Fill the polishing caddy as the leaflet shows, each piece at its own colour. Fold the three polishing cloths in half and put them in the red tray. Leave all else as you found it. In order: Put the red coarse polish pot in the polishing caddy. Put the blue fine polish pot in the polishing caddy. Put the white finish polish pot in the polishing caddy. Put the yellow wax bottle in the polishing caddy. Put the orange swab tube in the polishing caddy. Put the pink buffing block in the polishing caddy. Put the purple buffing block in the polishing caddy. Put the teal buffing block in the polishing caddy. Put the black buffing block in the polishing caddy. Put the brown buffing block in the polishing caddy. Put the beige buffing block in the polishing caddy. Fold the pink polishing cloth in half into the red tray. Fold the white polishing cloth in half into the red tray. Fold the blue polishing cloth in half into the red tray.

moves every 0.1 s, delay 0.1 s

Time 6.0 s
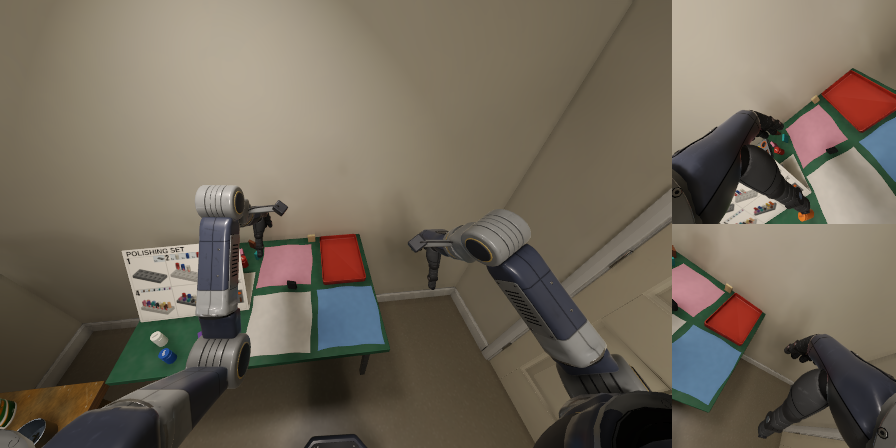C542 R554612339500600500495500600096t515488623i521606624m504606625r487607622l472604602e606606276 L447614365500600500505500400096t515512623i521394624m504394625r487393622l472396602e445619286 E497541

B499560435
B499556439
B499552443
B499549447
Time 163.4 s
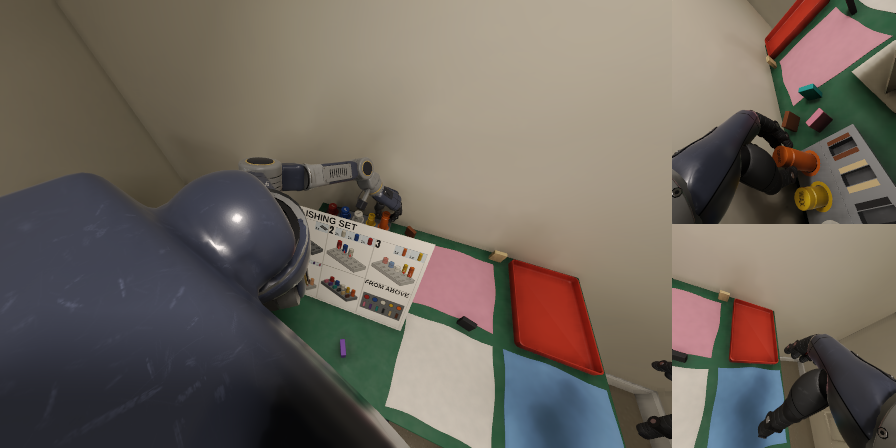C552 R620606250500600500579500562096t515488623i521606624m504606625r487607622l472604602e596601171 L545660383504599513403501524023t515474624i524436625m506437626r490457556l478458551e456585347 E552552

L500503499
L500502499
L500502499
L500503499
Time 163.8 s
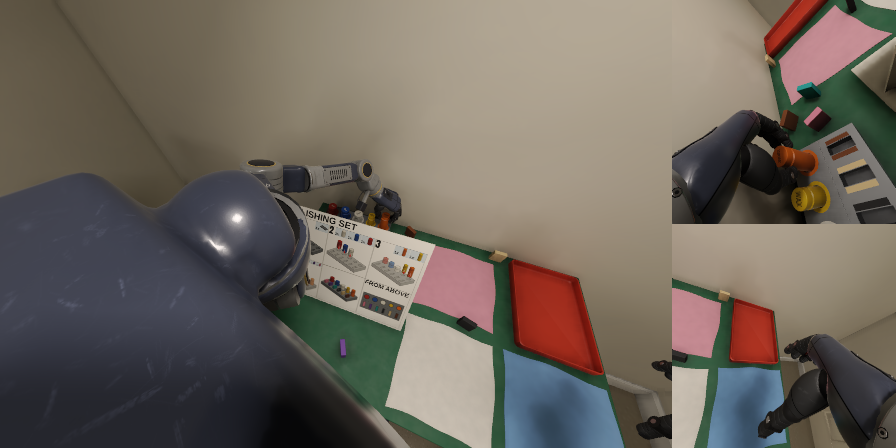C552 R620606250500600500579500562096t515488623i521606624m504606625r487607622l472604602e596601171 L545662383504599513403501524023t515474624i524436625m506437626r490457556l478458551e456586347 E552552

L499503499
L499502499
L499502499
L500503499
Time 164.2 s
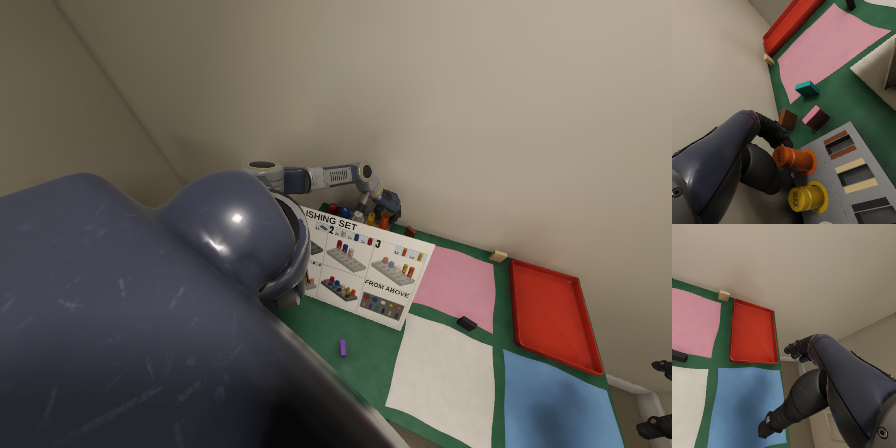C552 R620606250500600500579500562096t515488623i521606624m504606625r487607622l472604602e596601171 L545663383504599513403501524023t515474624i524436625m506437626r490457556l478458551e457587347 E552552

L500503499
L500503499
L500502499
L499502499
